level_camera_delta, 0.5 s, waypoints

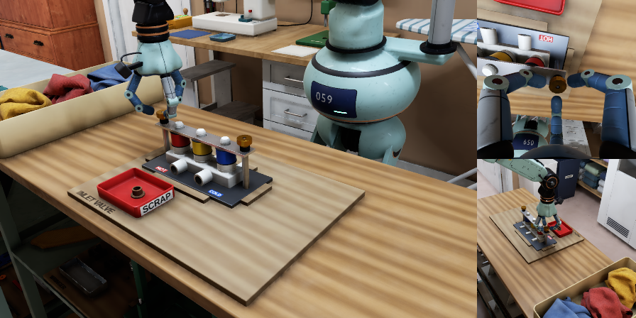R -165 319 817, 0 100 0, -49 0 87, 35, tips 0 -25 132, 23 13 133, -22 13 133. Base. Camera 436, -2 46 89, 100 4 0

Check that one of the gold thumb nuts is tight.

R559470450500424500501t500499500i500500499m499500500
